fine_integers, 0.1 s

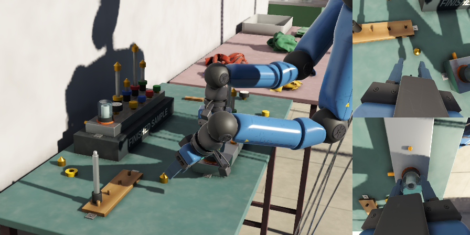R 435 223 79, -1 0 -100, -99 -15 1, 47. L 492 396 67, 60 -22 -77, -35 -94 0, 42. Base. Camera 109 1485 655, 31 -88 -35, -94 -35 3
43520,22340,7941,23834,-20418,-78,4672,49165,39590,6728,28015,-4995,10175,4151,0,0,0

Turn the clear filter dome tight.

43581,22276,8022,18577,-25334,46,4031,49159,39571,6740,28019,-4999,10178,4151,-18,8,4
